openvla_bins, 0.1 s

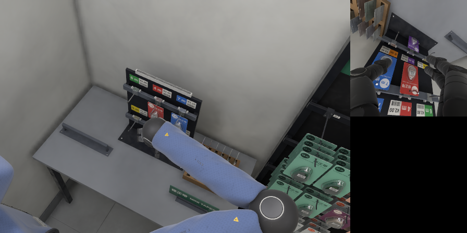R -72 77 1403, 0 3 100, -100 0 0, 87, tips 0 -55 177, 15 54 178, -15 54 178. Base. Camera 1533, 8 -56 -82

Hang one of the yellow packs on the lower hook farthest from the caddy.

140 139 132 130 121 117 147 128 128 128 128 128 128 128 128 128 128 128 128
